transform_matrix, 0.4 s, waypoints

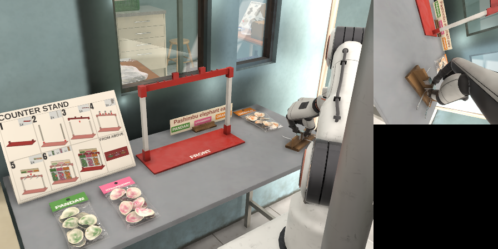R 607 -612 55, 19 -54 -82, 95 31 1, 0, tips 30 51 177, 30 84 180, 8 50 102, -13 47 96, -28 48 87. Base. Camera -245 520 722, 76 -49 -43, -55 -84 -1
matrix: -0.252 0.949 0.188 0.607 0.782 0.315 -0.537 -0.612 -0.569 0.012 -0.822 0.055; gripper: 0.000; thumb: 0.030 0.051 0.177; index: 0.030 0.084 0.180; middle: 0.008 0.050 0.102; ring: -0.013 0.047 0.096; little: -0.028 0.048 0.087
base: 0.000 0.000 0.000

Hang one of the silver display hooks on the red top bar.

matrix: -0.234 0.953 0.192 0.611 0.777 0.302 -0.552 -0.608 -0.584 0.020 -0.811 0.103; thumb: 0.031 0.059 0.175; index: 0.029 0.077 0.178; middle: 0.008 0.051 0.103; ring: -0.013 0.047 0.095; little: -0.026 0.048 0.088
